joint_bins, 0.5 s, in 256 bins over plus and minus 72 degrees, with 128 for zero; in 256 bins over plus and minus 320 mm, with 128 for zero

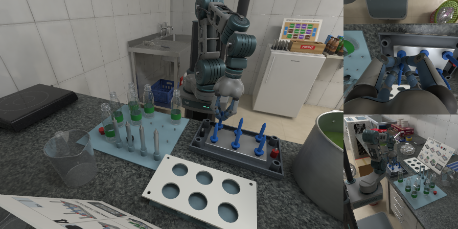R joints -33 -8 -25 143 10 60 -14, 372 192 113, 7 -5 -100, 70 72 1, 6, tips 0 -11 156, 13 0 156, 0 14 158, -12 0 157. Torso joints 541. Base. Camera 978 228 484, -77 -32 -55, -39 92 1

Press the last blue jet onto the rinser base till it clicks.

128 128 127 128 128 129 128 0 128 131 126 124 128 124 128 124 124 132 128 124 128 128 128 128
